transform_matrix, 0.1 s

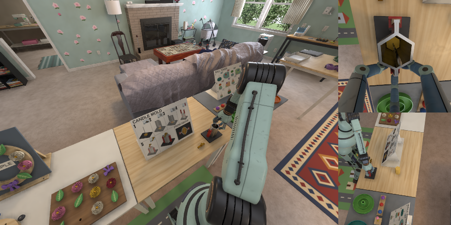R 316 -441 89, 9 1 -100, 87 -49 7, 29, tips 0 -22 146, 19 11 146, -19 11 146. Base. Camera 39 168 784, 60 -36 -71, -52 -86 0
matrix: 0.486 0.869 0.086 0.316 0.872 -0.489 0.010 -0.441 0.051 0.070 -0.996 0.089; gripper: 0.029; thumb: 0.000 -0.022 0.146; index: 0.019 0.011 0.146; middle: -0.019 0.011 0.146
base: 0.000 0.000 0.000

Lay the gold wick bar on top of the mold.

matrix: 0.524 0.847 0.089 0.312 0.849 -0.528 0.026 -0.438 0.069 0.062 -0.996 0.127; index: 0.019 0.012 0.146
